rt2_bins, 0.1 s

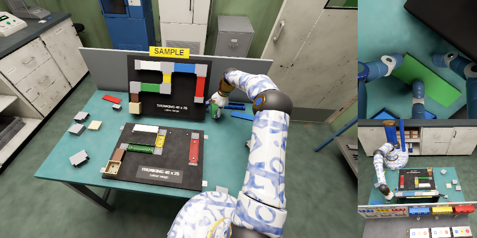R 661 41 886, 0 15 -99, 98 17 3, 42, tips 0 -30 147, 26 15 147, -23 15 146. Base. Camera 17 161 1554, 65 8 -76, 12 -99 0

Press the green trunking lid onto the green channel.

0 123 126 128 128 128 128 172 128 128 128 128 128 128 128 128 128 128 128 128
